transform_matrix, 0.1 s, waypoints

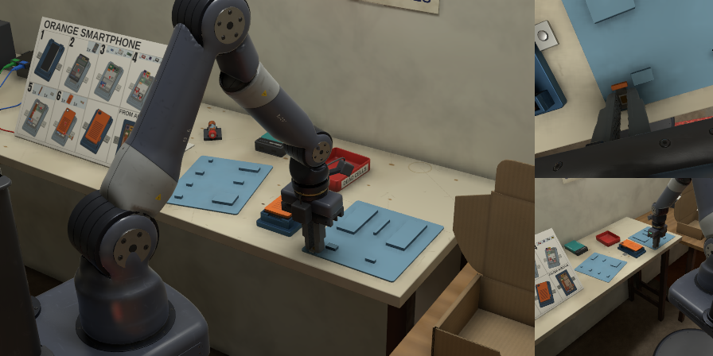R 474 -37 17, 8 2 -100, 16 -99 0, 11. Camera -561 -1029 963, 59 64 -49, 72 -69 -4
matrix: 0.984 0.162 0.079 0.474 0.162 -0.987 0.015 -0.037 0.081 -0.002 -0.997 0.017; gripper: 0.011

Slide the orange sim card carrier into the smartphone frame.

matrix: 0.985 0.152 0.080 0.475 0.151 -0.988 0.012 -0.037 0.081 0.000 -0.997 0.023; gripper: 0.009
